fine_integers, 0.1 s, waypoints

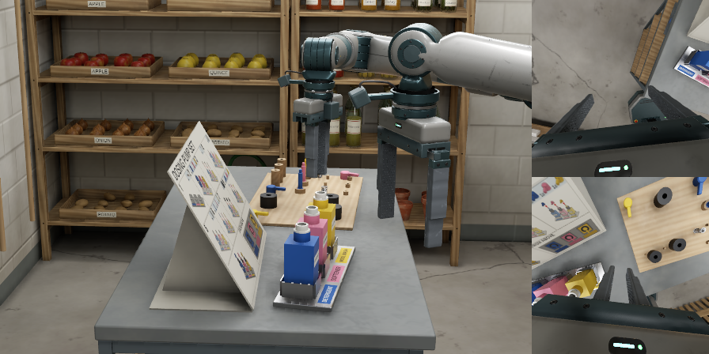R 531 -337 156, 1 0 -100, -85 -53 -1, 28. L 674 311 254, 0 0 -100, 0 -100 0, 128. Base. Camera 1323 1401 679, -35 -90 -27, -93 36 0
53127,-33702,15644,-27398,15198,-87,2762,67440,31056,25444,31411,9,-39,12800,0,0,0

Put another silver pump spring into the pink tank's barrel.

48672,-41760,13519,-27490,15252,41,2762,67431,31037,25440,31417,9,-24,12800,16,68,-1
